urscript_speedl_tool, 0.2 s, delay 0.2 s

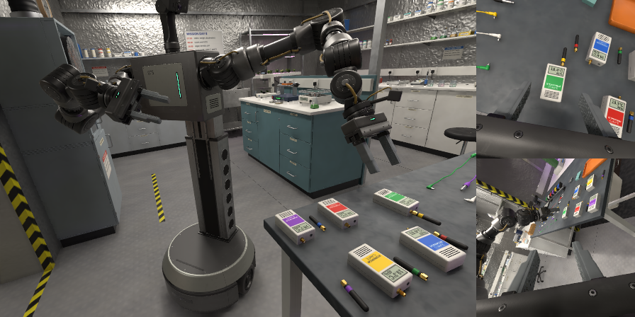R -206 81 602, 94 27 -19, -33 72 -61, 51. L 330 230 508, 28 81 -51, -87 0 -49, 73. Camera 1223, -2 35 93, 100 7 0

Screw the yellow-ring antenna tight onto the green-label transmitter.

speedl(in_tool([0.000, 0.000, 0.000, 0.00, 0.00, 0.00]), a=5) # right
rq_move(138) # right
speedl(in_tool([0.000, -0.002, -0.003, 0.00, 0.00, 0.00]), a=5) # left
rq_move(85) # left
